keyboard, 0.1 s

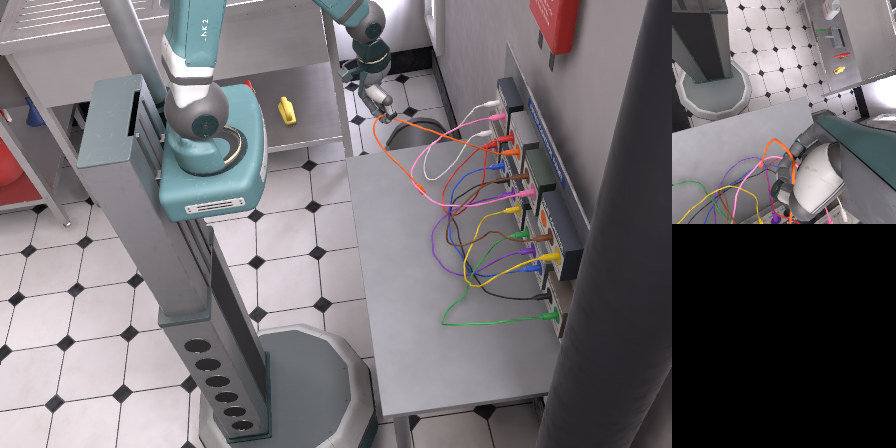R -8 960 1062, 42 78 -46, -39 61 69, 0, tips 17 41 107, 19 51 108, 7 45 63. Camera 1359, -10 76 64, 99 13 0

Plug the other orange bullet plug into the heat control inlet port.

-
